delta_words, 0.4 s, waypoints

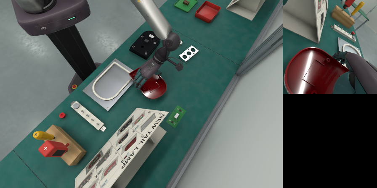R 38 700 365, 0 100 0, -82 0 -57, 96, tips 16 -24 117, 21 118 117, 4 118 120, -12 118 115, -28 107 101. Base. Camera 753, 0 92 39, 100 0 0

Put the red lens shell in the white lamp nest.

R left 68 up 1 away 5 cw 22t496505502i500487505m501490503r500494502 B500500500
